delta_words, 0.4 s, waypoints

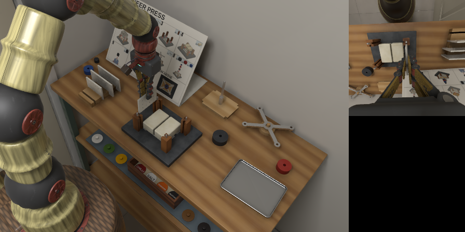R -67 912 827, 0 100 0, -75 0 66, 5. Base. Camera 1081, 2 78 62, 100 -3 0

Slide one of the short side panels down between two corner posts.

R down 11 tipaway 0 close 5
